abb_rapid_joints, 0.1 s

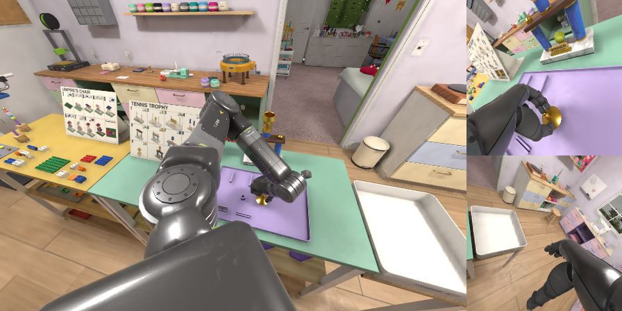R joints 97 50 -62 113 -107 100 -124, 457 -210 381, 0 0 -100, 100 0 0, 96, tips 15 -12 123, 21 106 124, 4 106 125, -13 107 122, -28 104 102. L joints 89 63 -123 126 58 -99 166, 293 372 40, 0 0 -100, 10 -100 0, 27, tips 15 -22 125, 23 -65 126, 7 -62 126, -10 -40 66, -22 -39 59. Torso joints 335. Base. Head 66 42. Camera 33 77 613, 29 67 -68, 91 -41 -1
T_ROB_R: MoveAbsJ [97.0,50.2,-62.0,112.8,-106.7,100.2,-123.6], vmax, fine, tool0;
T_ROB_R: g_MoveTo 96.0;
T_ROB_R: Set_thumb [15.0,-12.0,123.1];
T_ROB_R: Set_index [21.1,105.6,124.2];
T_ROB_R: Set_middle [4.0,106.3,125.3];
T_ROB_R: Set_ring [-12.5,106.7,121.6];
T_ROB_R: Set_little [-28.1,104.4,102.2];
T_ROB_L: MoveAbsJ [88.8,63.2,-123.1,126.5,57.6,-99.3,166.2], vmax, fine, tool0;
T_ROB_L: g_MoveTo 26.5;
T_ROB_L: Set_thumb [14.8,-22.3,124.9];
T_ROB_L: Set_index [23.4,-65.2,125.8];
T_ROB_L: Set_middle [6.5,-62.5,125.9];
T_ROB_L: Set_ring [-10.2,-39.9,66.0];
T_ROB_L: Set_little [-21.8,-38.9,59.1];
Set_torso [334.8];
Set_base [0.0,0.0,0.0];
Set_head [65.7,42.3];

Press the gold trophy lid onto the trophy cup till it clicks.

T_ROB_R: Set_thumb [14.9,-12.0,123.1];
T_ROB_L: MoveAbsJ [88.6,63.1,-123.2,126.4,57.4,-99.1,166.3], vmax, fine, tool0;
T_ROB_L: g_MoveTo 16.3;
T_ROB_L: Set_thumb [14.8,-28.8,124.4];
T_ROB_L: Set_index [23.4,-59.1,125.3];
T_ROB_L: Set_middle [6.5,-56.5,125.4];
T_ROB_L: Set_ring [-10.3,-40.4,65.4];
T_ROB_L: Set_little [-21.6,-39.0,59.1];
